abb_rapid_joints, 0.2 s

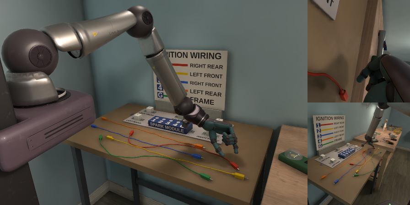R joints 17 80 -13 77 92 -41 -89, 473 -396 43, -54 -52 -67, 70 -72 0, 26, tips 15 19 125, 15 75 125, 6 44 74, -10 40 66, -21 39 60. Torso joints 881. Base. Camera -294 -489 503, 84 43 -33, 44 -90 -5
MoveAbsJ [17.0,80.1,-13.3,77.0,92.4,-41.2,-89.4], vmax, fine, tool0;
g_MoveTo 25.9;
Set_thumb [15.4,18.6,124.7];
Set_index [15.0,75.4,125.2];
Set_middle [5.9,43.6,74.4];
Set_ring [-9.9,40.4,66.5];
Set_little [-20.8,38.7,59.8];
Set_torso [881.5];
Set_base [0.0,0.0,0.0];

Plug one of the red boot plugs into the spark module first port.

MoveAbsJ [18.0,80.1,-13.0,76.6,92.7,-40.4,-91.0], vmax, fine, tool0;
g_MoveTo 26.0;
Set_thumb [15.3,18.5,124.7];
Set_index [15.6,75.5,125.4];
Set_middle [5.8,43.7,73.8];
Set_ring [-9.9,40.5,66.6];
Set_little [-21.3,38.7,59.7];
